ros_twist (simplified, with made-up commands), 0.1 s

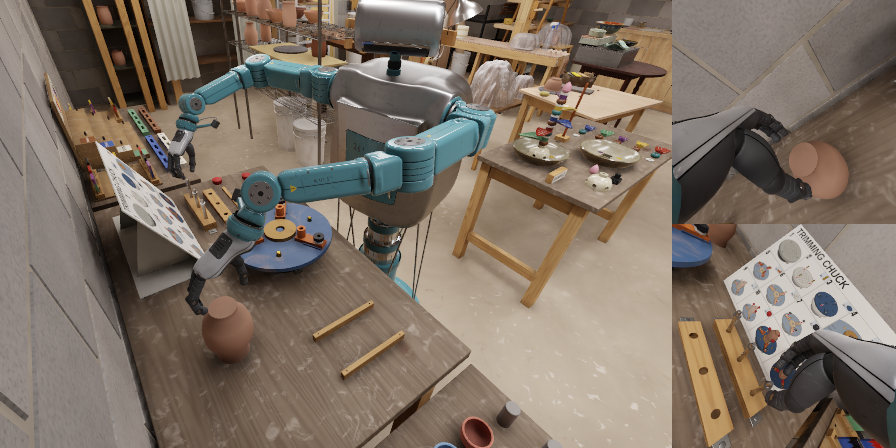R 458 -525 126, 0 0 -100, 96 30 0, 35, tips 15 22 124, 24 72 126, 6 72 125. L 709 69 192, 0 -1 -100, -100 5 0, 78, tips 15 0 124, 24 -93 125, 6 -93 125. Base. Camera 910 509 706, -61 -50 -61, -65 76 3

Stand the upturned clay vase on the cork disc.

right_twist: {linear: {x: 0.000, y: 0.000, z: 0.000}, angular: {x: 0.00, y: 0.00, z: 0.00}}
right_gripper: {position: 0.035}
right_thumb: {thumb_x: 0.000, thumb_y: 0.000, thumb_z: 0.000}
right_index: {index_x: 0.000, index_y: 0.000, index_z: 0.000}
right_middle: {middle_x: 0.000, middle_y: 0.000, middle_z: 0.000}
left_twist: {linear: {x: 0.020, y: -0.004, z: -0.035}, angular: {x: 0.00, y: 0.00, z: 0.00}}
left_gripper: {position: 0.068}
left_thumb: {thumb_x: 0.000, thumb_y: -0.025, thumb_z: 0.000}
left_index: {index_x: 0.000, index_y: 0.031, index_z: 0.000}
left_middle: {middle_x: 0.000, middle_y: 0.026, middle_z: 0.000}
cmd_vel: {linear: {x: 0.000, y: 0.000}, angular: {z: 0.00}}
